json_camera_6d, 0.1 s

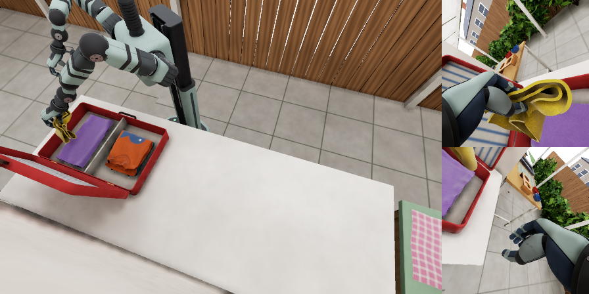R -832 -387 1220, 1 49 87, -75 58 -32, 24, tips 13 21 104, 18 58 106, 3 58 105, -11 58 102. L -754 -112 1058, -19 54 82, 92 -20 34, 8, tips 9 -20 105, 19 -40 105, 1 -41 107, -11 -41 103. Base. Camera 1082, 0 -48 -87
{"right": {"position": [-0.832, -0.387, 1.220], "rotation": [0.663, 0.649, -0.374, -0.749, 0.580, -0.322], "gripper": 0.024, "thumb": [0.013, 0.021, 0.104], "index": [0.018, 0.058, 0.106], "middle": [0.003, 0.058, 0.105], "ring": [-0.011, 0.058, 0.102]}, "left": {"position": [-0.754, -0.112, 1.058], "rotation": [-0.350, -0.818, 0.456, 0.917, -0.201, 0.344], "gripper": 0.008, "thumb": [0.009, -0.020, 0.105], "index": [0.019, -0.040, 0.105], "middle": [0.001, -0.041, 0.107], "ring": [-0.011, -0.041, 0.103]}, "base": [0.000, 0.000, 0.000]}

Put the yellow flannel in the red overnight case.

{"right": {"position": [-0.832, -0.387, 1.221], "rotation": [0.663, 0.649, -0.373, -0.749, 0.579, -0.322], "gripper": 0.024, "thumb": [0.013, 0.021, 0.104], "index": [0.018, 0.058, 0.106], "middle": [0.004, 0.058, 0.105], "ring": [-0.010, 0.059, 0.102]}, "left": {"position": [-0.757, -0.090, 1.063], "rotation": [-0.350, -0.819, 0.455, 0.916, -0.196, 0.350], "gripper": 0.000, "thumb": [0.015, -0.049, 0.096], "index": [0.017, -0.028, 0.099], "middle": [0.004, -0.032, 0.102], "ring": [-0.010, -0.038, 0.103]}, "base": [0.000, 0.000, 0.000]}
